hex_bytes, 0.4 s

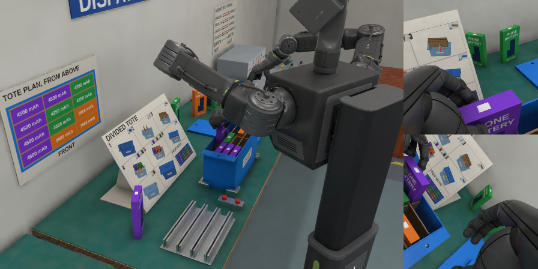R 240 536 1430, -1 100 0, -100 -1 7, 36, tips 12 15 105, 20 64 105, 5 64 106, -8 34 55, -18 32 50. L 85 636 1280, 19 86 48, 92 1 -38, 17, tips 13 -22 104, 20 -52 105, 5 -52 105, -8 -35 48, -17 -32 45. Base. Camera 839, 1 47 88, 100 -2 0

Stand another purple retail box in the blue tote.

8008008008008008008CC8008008008008008008008008008008008008008008007968028B1800800800F8A800800800800800800800800800800800800800800800800800800
